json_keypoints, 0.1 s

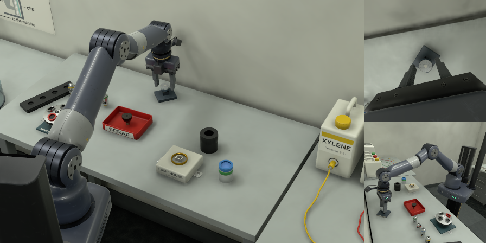R 693 -174 903, 6 -2 -100, -25 -97 0, 52. Base. Camera -1058 -537 2150, 77 13 -62, 15 -99 -3
{"arm": {"points": [685.5, -172.3, 1022.7, 702.0, -139.5, 903.0, 684.1, -209.0, 903.0]}, "base": [0.0, 0.0, 0.000]}

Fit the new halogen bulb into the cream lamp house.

{"arm": {"points": [686.0, -172.4, 1013.1, 702.5, -139.6, 893.3, 684.6, -209.1, 893.3]}, "base": [-0.2, 0.0, 0.000]}
